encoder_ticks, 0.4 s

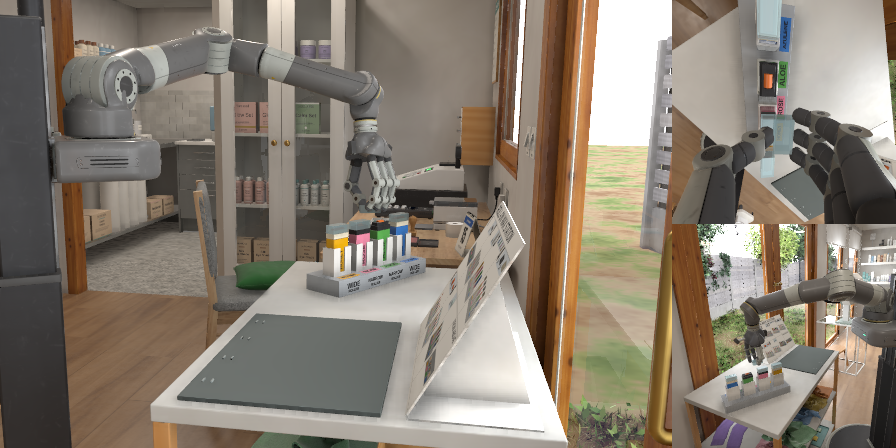R joints -45 73 -71 85 39 80 12, 684 6 207, 0 -18 -98, 41 -90 17, 21, tips 0 -24 175, 30 19 178, 0 20 178, -30 20 177. Torso joints 892. Base. Camera -69 -1455 438, 41 90 -17, 91 -41 1
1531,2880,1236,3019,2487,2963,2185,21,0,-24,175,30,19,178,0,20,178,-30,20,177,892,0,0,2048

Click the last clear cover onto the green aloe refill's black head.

1568,2937,1245,2844,2464,3021,2299,6,0,-3,166,30,7,174,0,7,174,-30,9,174,892,0,0,2048
